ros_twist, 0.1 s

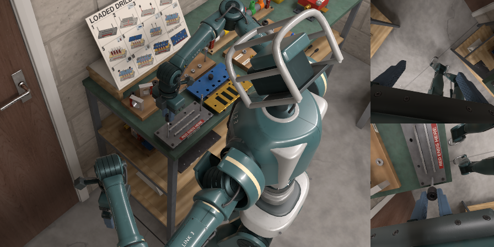R 391 0 149, 0 0 -100, -99 16 0, 21. L 302 382 186, 0 0 -100, 39 -92 0, 110. Base. Camera -129 747 1286, 31 -52 -79, -83 -56 4

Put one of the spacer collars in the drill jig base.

right_twist: {linear: {x: 0.005, y: 0.004, z: -0.021}, angular: {x: 0.00, y: 0.00, z: 0.00}}
right_gripper: {position: 0.012}
left_twist: {linear: {x: 0.000, y: 0.000, z: 0.000}, angular: {x: 0.00, y: 0.00, z: 0.00}}
left_gripper: {position: 0.110}
cmd_vel: {linear: {x: 0.000, y: 0.000}, angular: {z: 0.00}}
